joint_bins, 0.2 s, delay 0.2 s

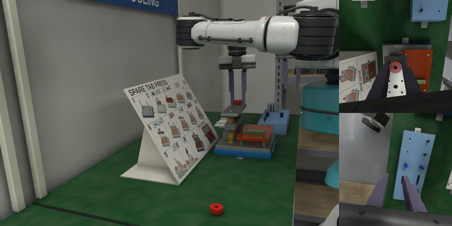R joints 101 71 -91 124 -81 96 -61, 360 -301 177, 0 0 -100, 91 42 0, 34. L joints 96 14 -89 96 96 -92 -155, 414 0 161, 0 0 -100, -84 -54 0, 28. Torso joints 332. Base. Camera -244 907 370, 74 -64 -22, -66 -75 -6

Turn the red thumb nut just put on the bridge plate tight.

128 128 128 128 128 128 128 68 129 128 129 128 129 128 127 76 128 128 128 128
